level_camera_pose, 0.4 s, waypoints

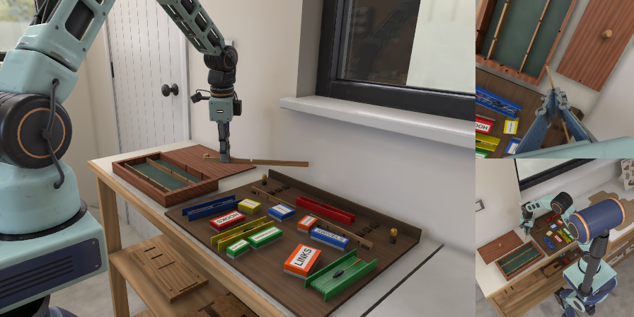R -33 332 962, 4 99 14, 13 -14 98, 3. Base. Camera 433, 0 34 94, 100 -1 0
R492583491504599514513486598003 B500500500

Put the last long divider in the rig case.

R479583483499599511468489594000
